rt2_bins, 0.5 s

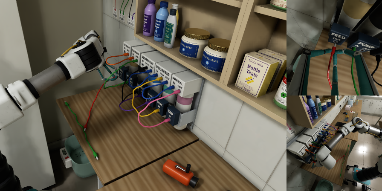R 712 172 111, 63 -4 -77, -19 -97 -11, 7, tips 0 -17 198, 6 4 196, -2 5 194. Base. Camera 126 -899 780, 51 67 -54, 82 -57 8

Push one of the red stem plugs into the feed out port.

0 128 128 128 128 128 128 232 128 128 128 128 128 128 128 128 128 128 128 128
